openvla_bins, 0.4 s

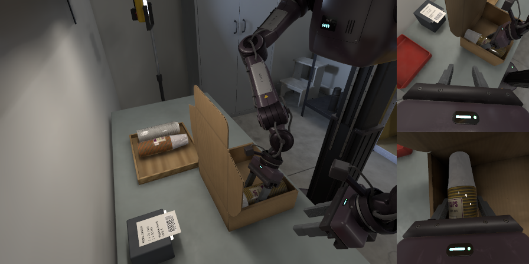R 176 210 732, -37 90 23, -31 -35 88, 66. L 226 186 469, -40 43 81, 68 -45 58, 45. Base. Camera 647, -6 -82 -56

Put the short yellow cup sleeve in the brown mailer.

128 134 133 128 128 128 189 128 128 128 128 128 128 105 128 128 128
